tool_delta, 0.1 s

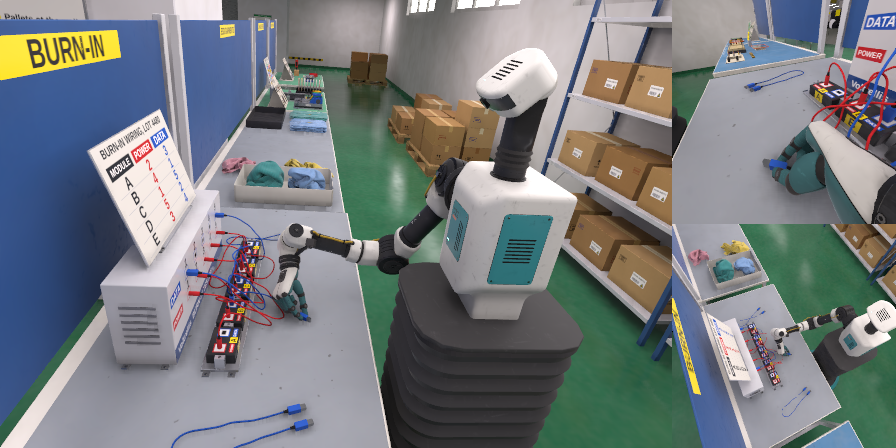R -41 756 927, 53 77 -36, -56 0 -83, 0, tips 17 37 125, 16 57 126, 7 44 64, -10 41 57, -21 41 52. Base. Camera 1619, 3 44 90, 100 -8 0

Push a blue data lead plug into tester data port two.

R504499495500500500501t502533484i506468484m500501499r500500499l500501499 B500500500
